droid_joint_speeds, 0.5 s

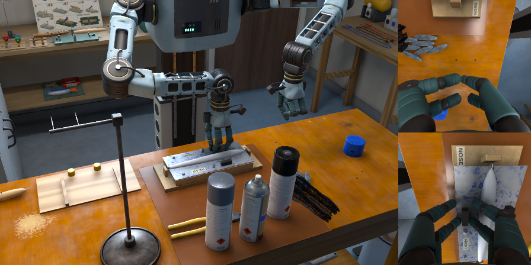R joints 60 26 -88 108 57 -88 82, 378 -40 58, 6 -3 -100, 100 0 6, 27, tips 19 -22 131, 19 22 131, -19 15 130, -19 -14 129. L joints 107 51 -126 120 -91 66 -115, 401 198 130, 0 0 -100, -100 0 0, 0, tips 1 0 132, 19 -13 106, -19 -13 105, -19 13 106. Torso joints 849. Base. Camera 1375 -523 824, -77 32 -55, 37 93 2

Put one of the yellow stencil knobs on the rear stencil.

[0.06, 0.35, 0.12, 0.37, 0.13, -0.11, -0.04, 0.77, 0.000, 0.000, 0.000, 0.000, -0.003, 0.000, 0.000, 0.011, 0.002, 0.000, -0.012, 0.002, 0.00, 0.00, 0.00, 0.00, 0.00, 0.00, 0.00, 1.00, 0.000, 0.000, 0.000, 0.000, 0.000, 0.000, 0.000, 0.000, 0.000, 0.000, 0.000, 0.000, 0.000, 0.000, 0.000, 0.000]
